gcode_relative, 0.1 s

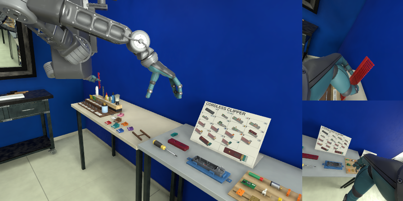R 392 -509 1341, 0 0 -100, 100 0 0, 96, tips 15 -12 123, 21 106 124, 4 106 125, -13 107 122. L 78 784 1147, 82 37 -44, 46 -88 12, 19, tips 14 -24 124, 15 -70 125, 6 -45 64, -10 -43 57. Base. Camera 191 -1182 1534, 21 93 -30, 98 -21 3

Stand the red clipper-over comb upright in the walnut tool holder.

T2 G91 G1 X-5.4 Y15.3 Z11.0 A0.9 B-3.5 C0.5 S4.1
